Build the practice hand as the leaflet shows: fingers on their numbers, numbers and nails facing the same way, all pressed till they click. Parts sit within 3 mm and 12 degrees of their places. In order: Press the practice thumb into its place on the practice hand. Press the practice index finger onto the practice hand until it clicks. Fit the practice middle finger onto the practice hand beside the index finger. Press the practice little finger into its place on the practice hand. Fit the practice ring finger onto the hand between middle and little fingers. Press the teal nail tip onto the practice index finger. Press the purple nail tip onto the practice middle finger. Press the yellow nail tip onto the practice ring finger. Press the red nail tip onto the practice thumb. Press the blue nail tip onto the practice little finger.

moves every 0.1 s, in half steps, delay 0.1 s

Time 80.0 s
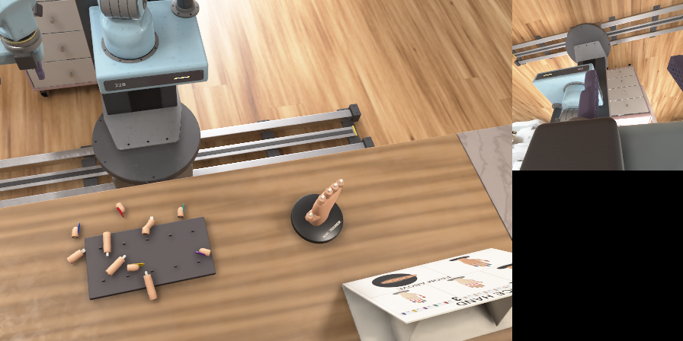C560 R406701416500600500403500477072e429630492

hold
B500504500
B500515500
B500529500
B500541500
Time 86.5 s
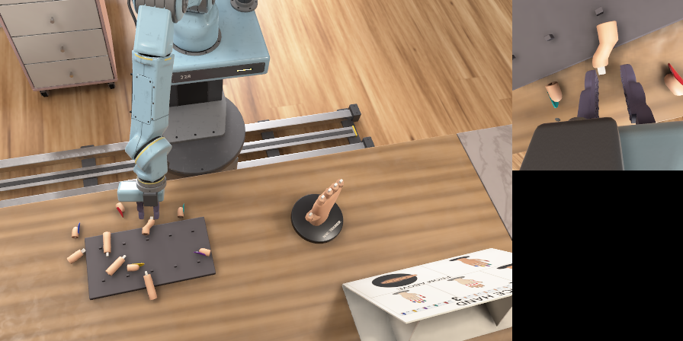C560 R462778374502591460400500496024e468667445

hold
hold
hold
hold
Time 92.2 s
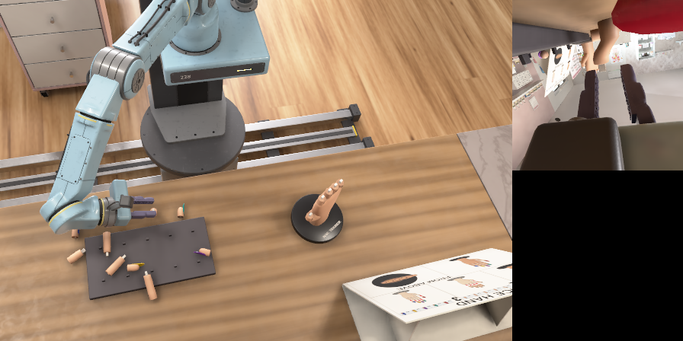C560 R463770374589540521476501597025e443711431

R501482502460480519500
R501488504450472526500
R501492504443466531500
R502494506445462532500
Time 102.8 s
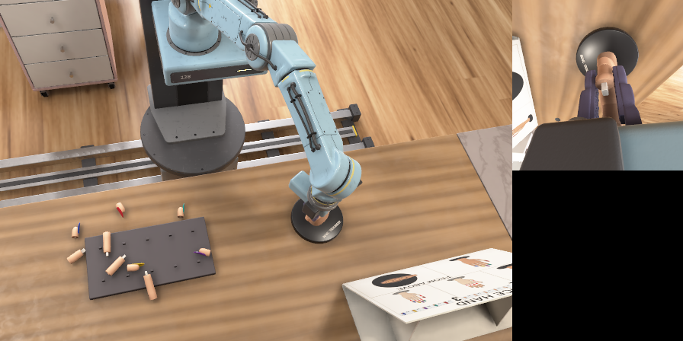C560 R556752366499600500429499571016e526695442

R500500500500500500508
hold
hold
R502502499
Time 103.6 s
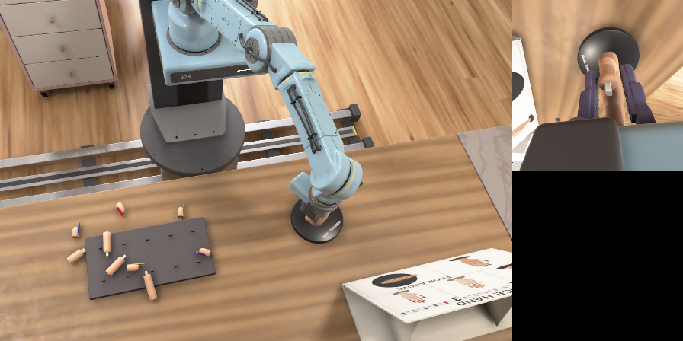C560 R556752366499600500429499571024e526697441

R484468482498498501500
R472468468497498502500
R462480464495498504500e461574459
R467494475e469558473
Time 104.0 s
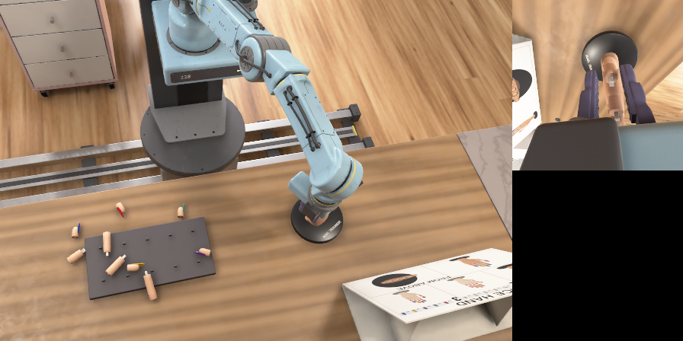C560 R553746362498600498429499570024e522703437

Re485528489
R498500497498500501500
hold
hold
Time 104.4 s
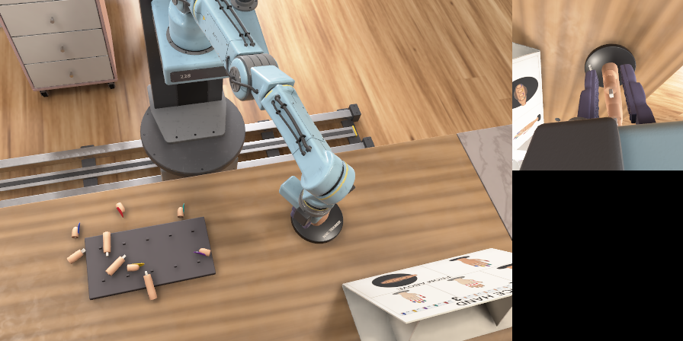C560 R549745359496600497428500570024e518710433

hold
Re495520496
hold
hold
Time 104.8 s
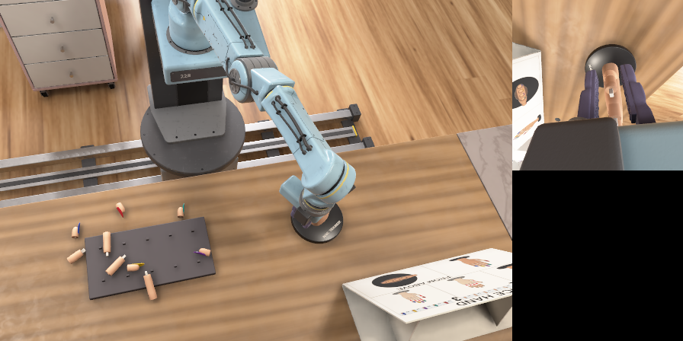C560 R549745359496600496428500570024e518712433

hold
hold
Re489496498
hold
R500500500
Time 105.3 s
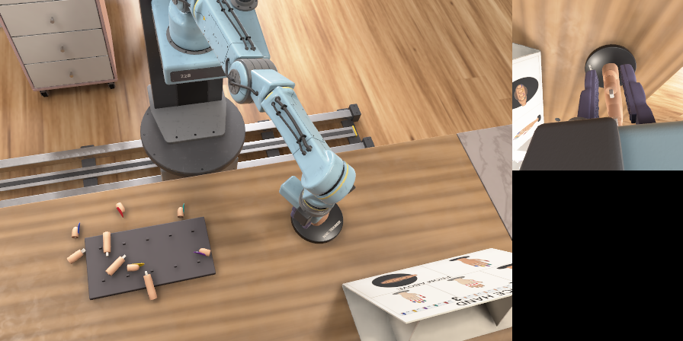C560 R549745359496600496428500570024e518713433

hold
R500500500
Re494496502
hold
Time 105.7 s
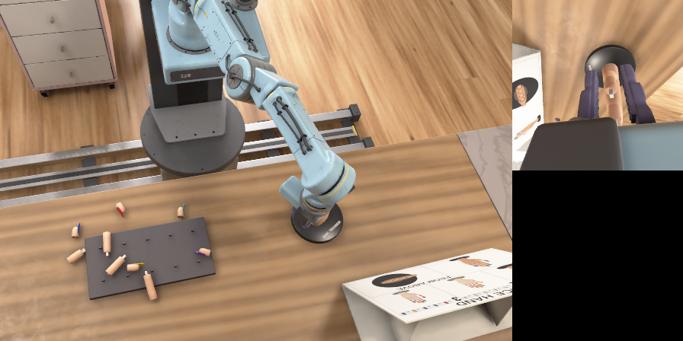C560 R549745359496600496428500569024e517712432

hold
hold
hold
Re493494500
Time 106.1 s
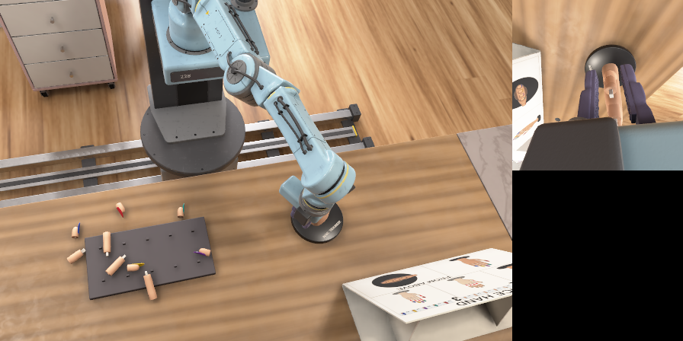C560 R549745359496600496428500569024e516712432

R499498498
R496496495499500498500e530470518
R492496499e556458536
R484502512e570450546
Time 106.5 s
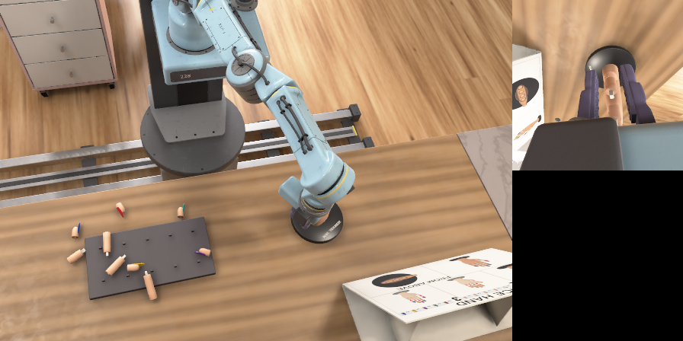C560 R549745358496600496428500569024e519709434

R467502519e563440551
R451500521500498503500
R428498513498498504500
R411500503496498505500
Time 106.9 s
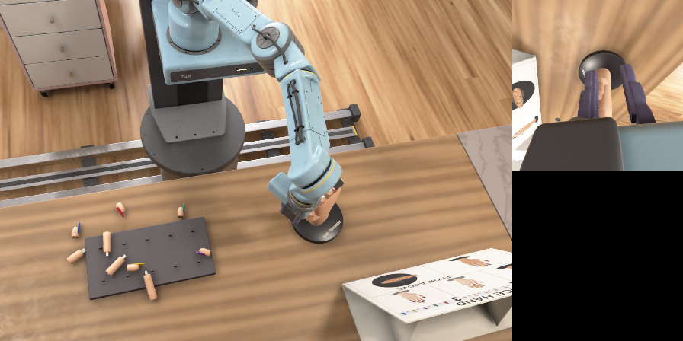C560 R541744361497600495428501569024e531697444

R394502490495496506500
R389508479492496506500
R384518472490496507500e471496484
R386522471491494509500e469504481
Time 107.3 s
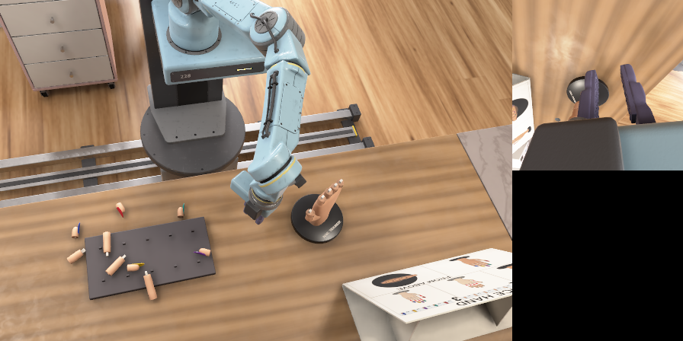C560 R520745359493599491426501567024e528690446

R383526471491494509500e462508475
R383528471490496507500
R386532471489496508500
R390534471490496510500
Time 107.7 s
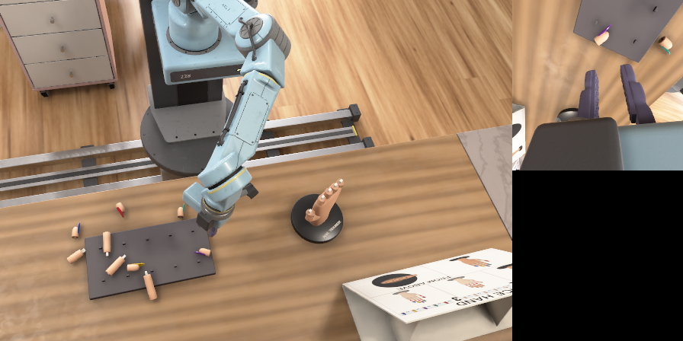C560 R494751353488598484423501564024e520691440

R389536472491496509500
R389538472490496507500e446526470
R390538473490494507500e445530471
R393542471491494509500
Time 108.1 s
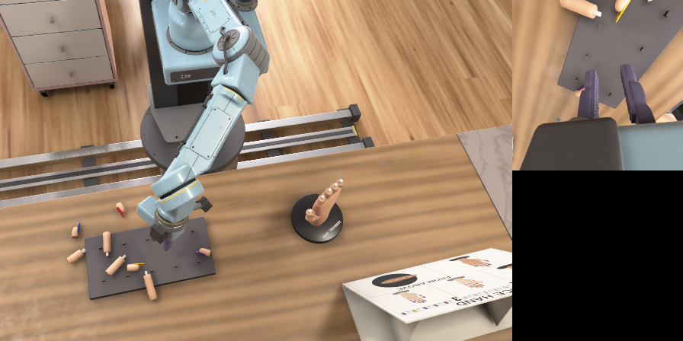C560 R469758347483596476421501561024e508695434

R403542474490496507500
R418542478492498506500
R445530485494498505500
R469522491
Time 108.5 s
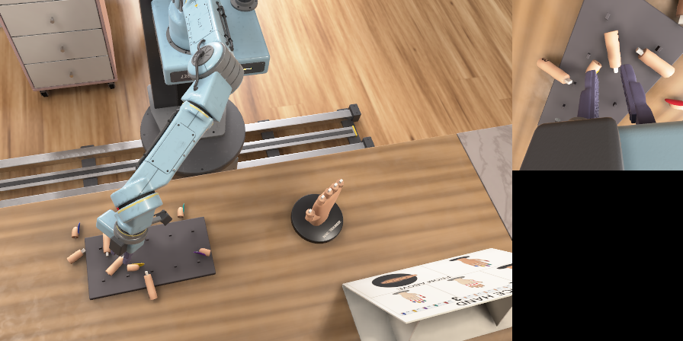C560 R448767342479593470419500559024e495703428

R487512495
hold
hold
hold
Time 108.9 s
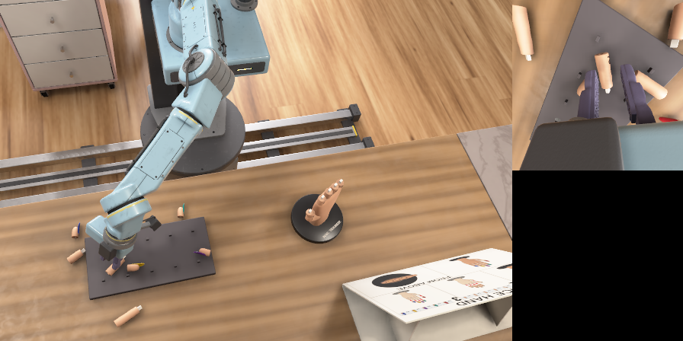C560 R444771340478592469419500558024e492705427

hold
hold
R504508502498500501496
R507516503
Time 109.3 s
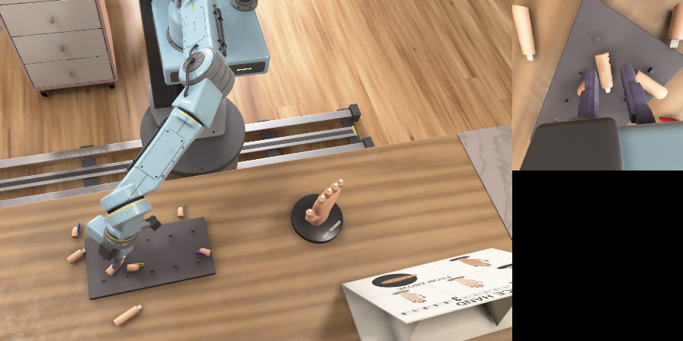C560 R444771340478592469419500558024e492705427

R507526503498498501500
R504532499
R502528499498500501500
R499516498
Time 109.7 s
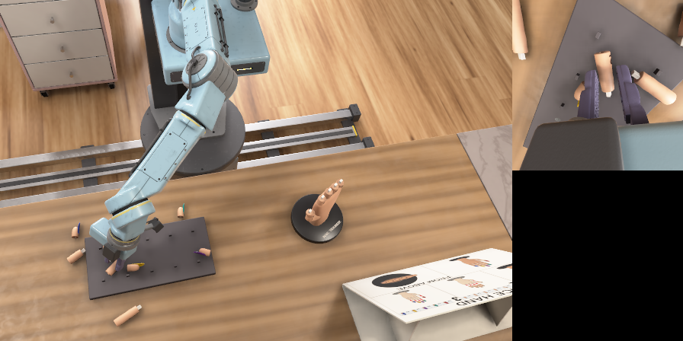C560 R445776341477592467418500557020e493707427

R500508500
hold
hold
hold
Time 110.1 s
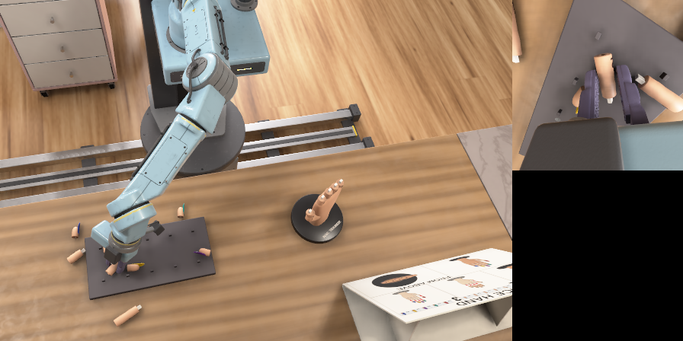C560 R445778340477592467418500558020e494708427

R500498500500500500480
hold
hold
hold
hold
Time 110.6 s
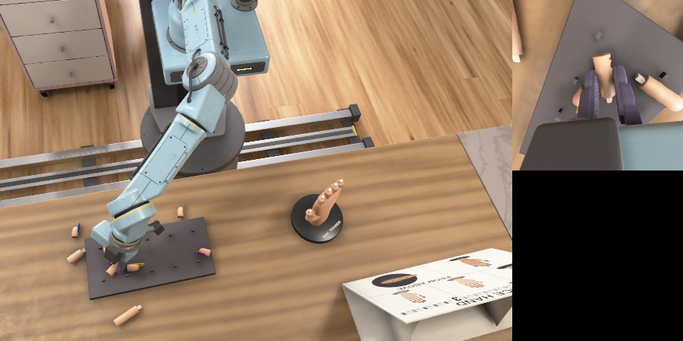C560 R445778340477592467418500558016e494708427

hold
R500498500
R501492502501498502500
R508478504502492506500
R520460508503484510500
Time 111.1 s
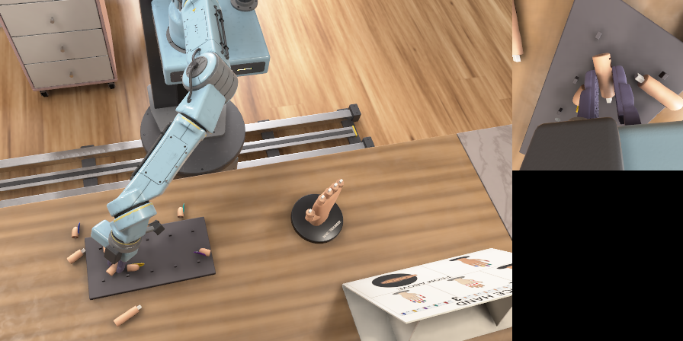C560 R445777341477592467418500557016e494708427

R539444514504474519500e554462520
R558434520508462529500
R576428524511452536500
R584430528514448539500
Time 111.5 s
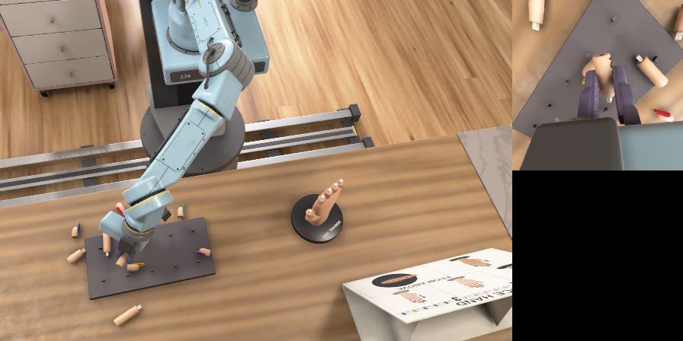C560 R453766343471589465409486540016e505699431

R591436531518448542500
R598438530520448545500
R599444532522450544500
R601448534523450542500e583484561
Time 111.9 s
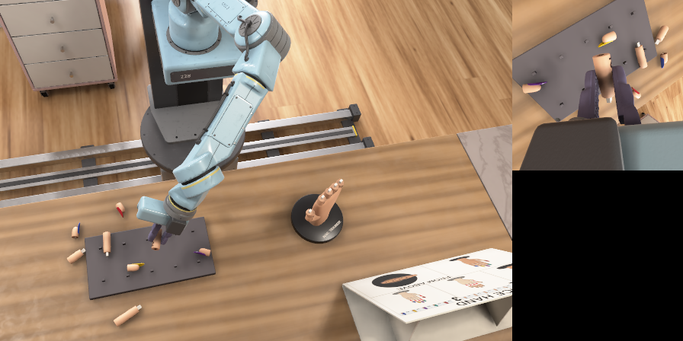C560 R472751350458582462411455500016e523689443

R601452534524452544500
R603452534525452546500
R602456532527456545500
R602458532530458545500
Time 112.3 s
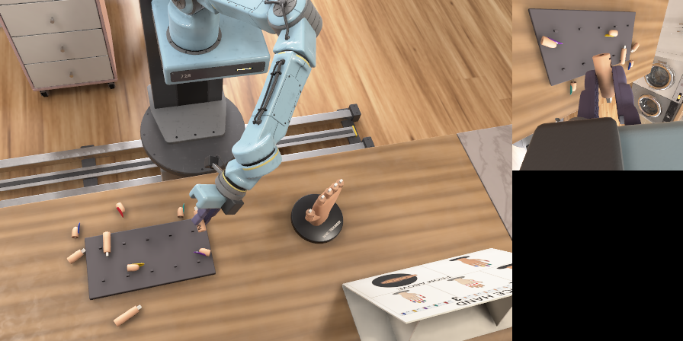C560 R495740357447574458438433460016e540686457

R606462535531458547500
R606466535533460545500e549516551
R609468535533462545500
R609470535535464546500
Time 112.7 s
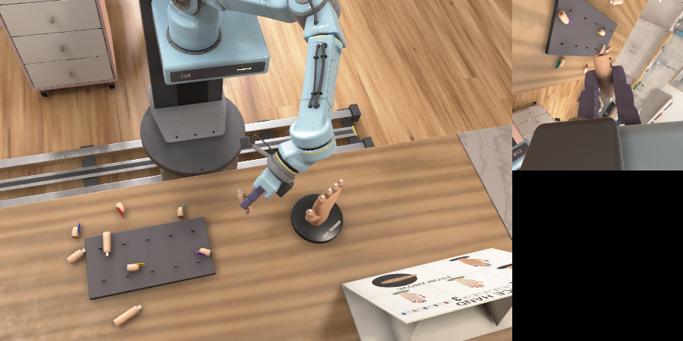C560 R518731365437564456480432430016e551687468

R604474536535466546500
R609480535538466546500
R613488537539468548500
R606496535539472548500e525554504
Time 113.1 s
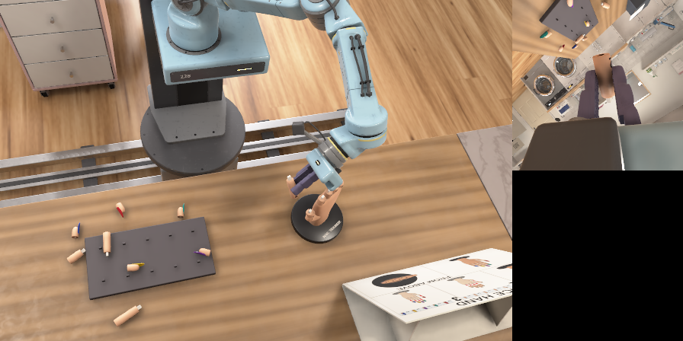C560 R542726373429552453523455414016e559691475

R598508530537476545500
R580518526531482537500
R557520518523486525500
R531518509515492514500
